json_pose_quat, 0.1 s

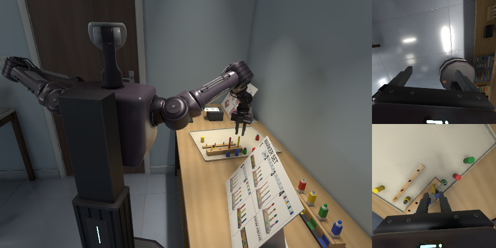R 516 -505 128, 0 0 -100, -32 -95 0, 25. L 405 381 93, 0 0 -100, 0 -100 0, 110. Base. Camera -693 -389 706, 90 15 -41, 17 -98 2
{"right": {"position": [0.516, -0.505, 0.128], "rotation": [0.001, 0.987, -0.162, -0.002], "gripper": 0.025}, "left": {"position": [0.405, 0.381, 0.093], "rotation": [0.001, 1.000, 0.000, -0.001], "gripper": 0.110}, "base": [0.000, 0.000, 0.000]}

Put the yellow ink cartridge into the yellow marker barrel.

{"right": {"position": [0.517, -0.505, 0.121]}, "left": {"position": [0.405, 0.380, 0.093]}}
